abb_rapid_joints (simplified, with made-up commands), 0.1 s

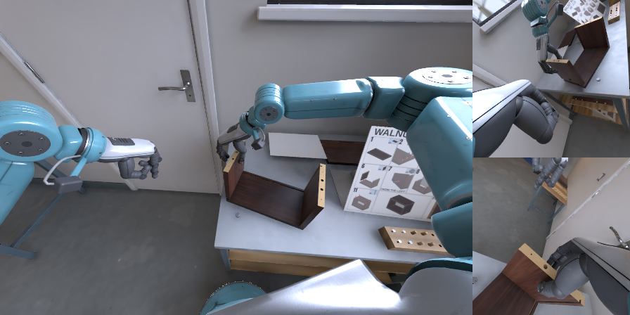R joints 103 42 -101 109 82 -51 18, 491 -106 943, -7 -7 -100, 61 79 -10, 36, tips 15 21 125, 21 72 125, 5 72 125. L joints 60 39 -38 121 71 -88 5, 449 123 995, -1 0 -100, -54 84 1, 0, tips 24 -45 81, 17 -50 125, 7 -43 75. Torso joints 279. Base. Head -16 48. Camera 155 -22 1332, 64 -18 -74, -27 -96 0
T_ROB_R: MoveAbsJ [103.0,42.5,-101.2,108.9,81.9,-50.7,17.7], v10, fine, tool0;
T_ROB_R: g_MoveTo 35.8;
T_ROB_R: Set_thumb [15.0,21.2,124.5];
T_ROB_R: Set_index [21.0,72.2,125.2];
T_ROB_R: Set_middle [4.6,71.9,125.2];
T_ROB_L: MoveAbsJ [59.6,38.7,-38.2,121.1,70.7,-88.2,5.1], v10, fine, tool0;
T_ROB_L: g_MoveTo 0.0;
T_ROB_L: Set_thumb [23.6,-45.1,81.4];
T_ROB_L: Set_index [16.7,-50.2,125.3];
T_ROB_L: Set_middle [6.5,-43.4,75.2];
Set_torso [278.5];
Set_base [0.0,0.0,0.0];
Set_head [-16.0,47.9];

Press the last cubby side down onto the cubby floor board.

T_ROB_R: MoveAbsJ [103.6,42.3,-100.6,108.6,82.8,-51.5,17.3], v30, fine, tool0;
T_ROB_R: g_MoveTo 36.2;
T_ROB_R: Set_thumb [14.9,21.4,124.5];
T_ROB_R: Set_index [21.0,72.7,124.6];
T_ROB_R: Set_middle [4.4,71.6,125.1];
T_ROB_L: Set_thumb [22.3,-44.3,80.7];
T_ROB_L: Set_index [15.7,-48.2,124.3];
T_ROB_L: Set_middle [6.6,-43.1,75.2];
Set_base [-0.1,-0.1,0.0];
Set_head [-16.1,47.8];
